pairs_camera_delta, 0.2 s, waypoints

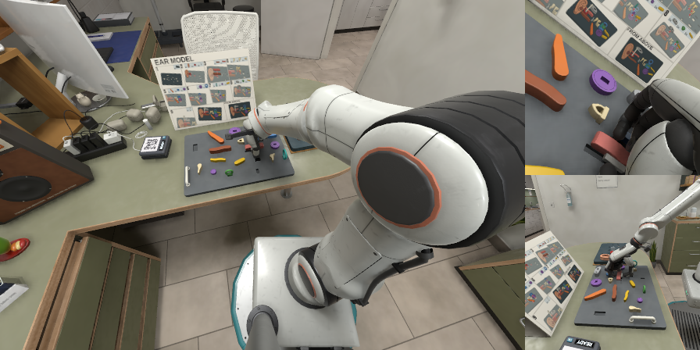R -43 -120 786, 0 55 83, -23 -81 54, 22, tips 24 36 154, 24 97 156, 9 62 106, -14 57 94, -31 56 85. Camera 602, 0 -56 -83

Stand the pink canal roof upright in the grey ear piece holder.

position x=+0 y=+1 z=+1 rotation rx=+0.1 ry=+0.0 rz=+0.0 grip=+1 thumb thumb_x=+0 thumb_y=+0 thumb_z=+0 index index_x=+0 index_y=-1 index_z=+0 middle middle_x=+0 middle_y=+0 middle_z=+0 ring ring_x=+0 ring_y=+0 ring_z=+1 little little_x=+0 little_y=+0 little_z=+0
